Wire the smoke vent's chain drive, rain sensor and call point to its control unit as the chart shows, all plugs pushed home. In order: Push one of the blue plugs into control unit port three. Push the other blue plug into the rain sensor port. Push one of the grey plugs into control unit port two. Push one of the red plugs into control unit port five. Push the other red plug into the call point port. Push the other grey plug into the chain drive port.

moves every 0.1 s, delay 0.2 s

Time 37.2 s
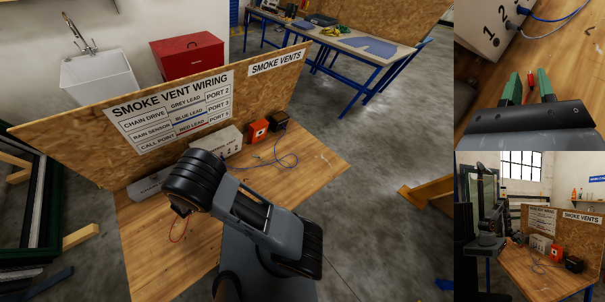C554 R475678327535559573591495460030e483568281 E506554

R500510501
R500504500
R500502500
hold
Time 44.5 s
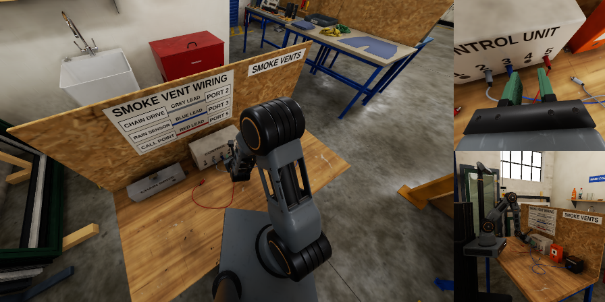C554 R503665359488557581592476531030e518554302 E506554

R468499476504517504500
R468501477503519505500
R469503478503520507500
R471505479502521508500
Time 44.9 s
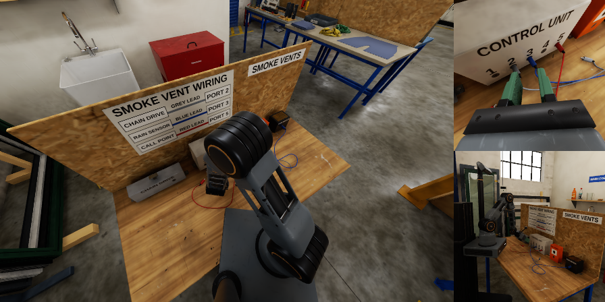C554 R488664347505552585598480506030e502556291 E506554

R473507480501523509500
R474509480499523510500
R477511482498521509500
R482513486497518507500
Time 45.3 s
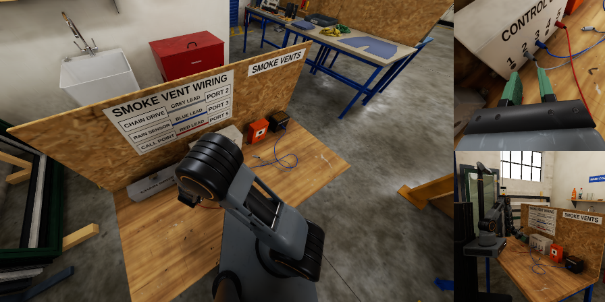C554 R476665339524551583597490478030e490561283 E506554

R487515490497513505500
R492515494498509503500
R496510497
R499504500499501500500
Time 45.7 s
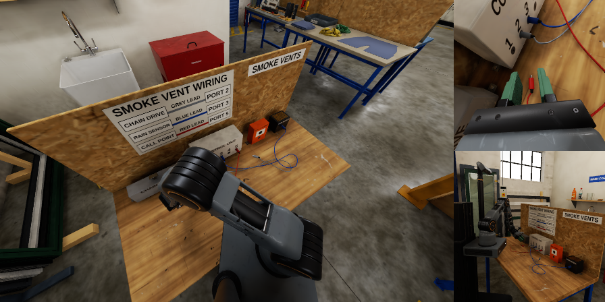C554 R467672331542557570586500449030e484568281 E506554

hold
hold
hold
R501508502500500500492
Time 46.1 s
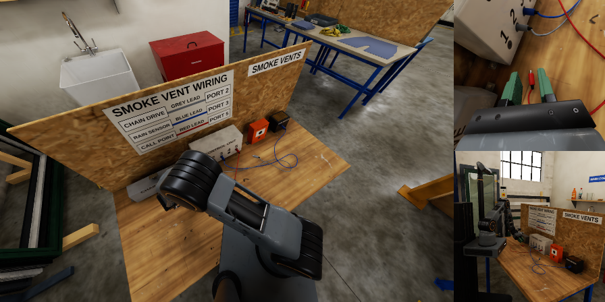C554 R465674330544559568584500445030e482571281 E506554

R502516505
R502521506500501500500
R502520504
R501516502
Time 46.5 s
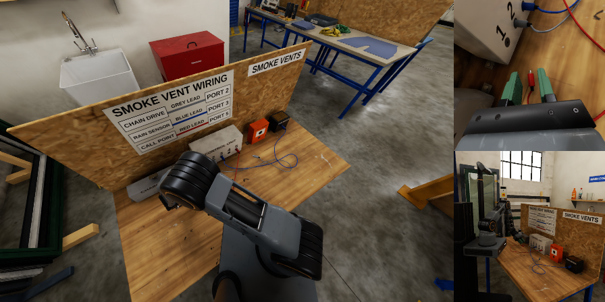C554 R466679331545559568584500445029e481573283 E506554

R500510501
R500505500
R500502500
R500501500500500500477
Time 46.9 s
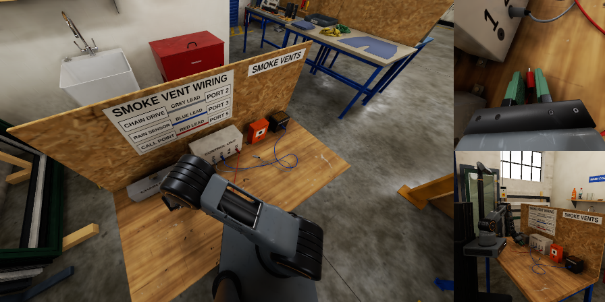C554 R466685332545558568583500445023e478579285 E506554

hold
hold
hold
hold
hold
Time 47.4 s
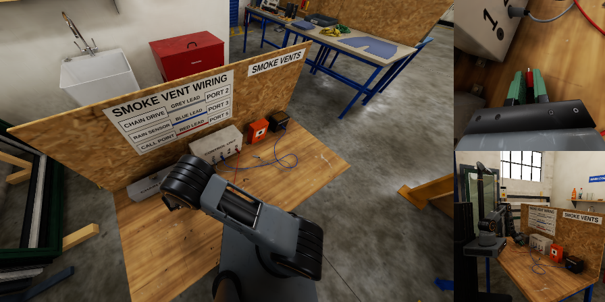C554 R466685332545558567583500444014e478579285 E506554

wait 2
R501493501500500501500
R503485502499499502500
R513482505493497501500
R524484510486495499500
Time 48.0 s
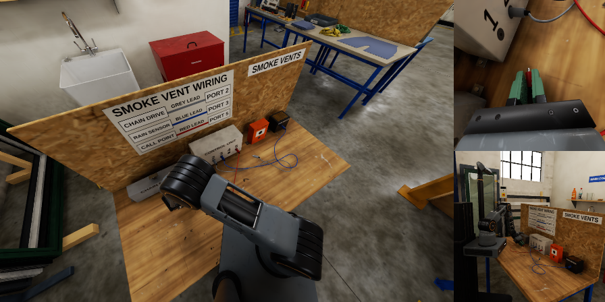C554 R467684332545558568583500445012e479578284 E506554

R533488515481493500500
R539491518479491501500
R542494519480490503500
R542496520481489505500
